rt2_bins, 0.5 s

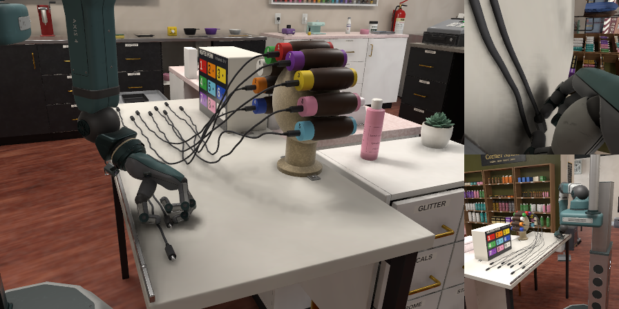R 370 -441 2, -11 -70 -71, 98 -18 3, 10, tips 15 27 105, 18 61 108, 6 44 74. Camera 254 -1036 370, 34 87 -36, 93 -36 2

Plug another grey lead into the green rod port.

0 128 128 128 128 128 128 235 128 128 128 128 124 128 128 128 128
